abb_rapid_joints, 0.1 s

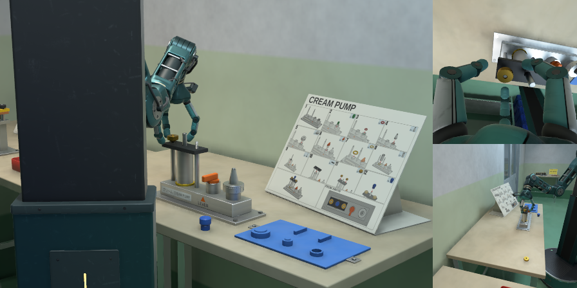R joints 22 26 94 26 -89 144, 541 -135 1018, 0 0 -100, -93 -36 0, 69, tips 0 -43 153, 37 22 152, -37 21 153. Torso joints 802. Base. Camera -1263 -174 1397, 98 -4 -22, -4 -100 0
MoveAbsJ [22.2,26.3,94.2,26.2,-89.0,143.8], vmax, fine, tool0;
g_MoveTo 69.5;
Set_thumb [0.0,-43.2,152.5];
Set_index [37.4,21.6,152.3];
Set_middle [-37.1,21.4,152.6];
Set_torso [802.3];
Set_base [0.0,0.0,0.0];

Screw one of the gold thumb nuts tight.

MoveAbsJ [22.3,27.4,92.3,26.6,-89.2,142.8], vmax, fine, tool0;
g_MoveTo 69.7;
Set_thumb [0.0,-42.8,152.5];
Set_index [38.3,22.5,152.2];
Set_middle [-37.1,21.4,152.5];
